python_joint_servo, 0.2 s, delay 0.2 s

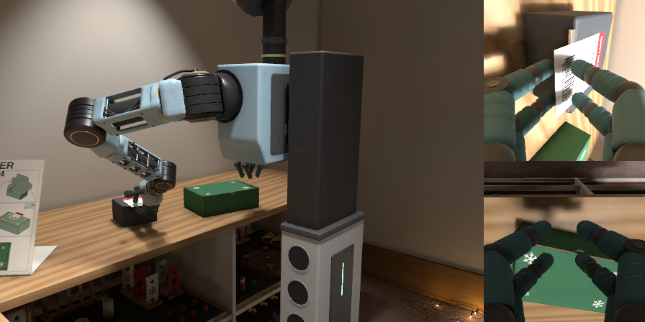R joints 79 75 -92 133 79 -83 -31, 348 -251 912, 0 0 -100, 0 100 0, 22, tips 18 -19 131, 19 19 131, -19 19 131, -19 -19 131. L joints 79 36 -123 111 -2 -59 -70, 521 86 840, 80 -19 -57, 56 -13 82, 13, tips 19 13 131, 19 -16 131, -19 -15 131, -19 16 131. Torso joints 710. Base. Camera -625 864 1230, 66 -73 -18, -74 -67 0
right.servo_j([1.373, 1.306, -1.605, 2.321, 1.378, -1.442, -0.543])
right.gripper.move(0.022)
right.move_thumb(0.018, -0.019, 0.131)
right.move_index(0.019, 0.019, 0.131)
right.move_middle(-0.019, 0.019, 0.131)
right.move_ring(-0.019, -0.019, 0.131)
left.servo_j([1.382, 0.621, -2.149, 1.942, -0.027, -1.037, -1.222])
left.gripper.move(0.013)
left.move_thumb(0.019, 0.013, 0.131)
left.move_index(0.019, -0.016, 0.131)
left.move_middle(-0.019, -0.015, 0.131)
left.move_ring(-0.019, 0.016, 0.131)
torso.move(0.710)
base.move(0.000, 0.000, 0.000)

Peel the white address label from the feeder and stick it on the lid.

right.move_index(0.019, 0.020, 0.131)
right.move_middle(-0.019, 0.020, 0.131)
right.move_ring(-0.019, -0.020, 0.131)
left.servo_j([1.382, 0.621, -2.149, 1.943, -0.028, -1.037, -1.222])
left.gripper.move(0.000)
left.move_thumb(0.019, 0.005, 0.131)
left.move_index(0.019, -0.008, 0.131)
left.move_middle(-0.019, -0.007, 0.131)
left.move_ring(-0.019, 0.008, 0.131)
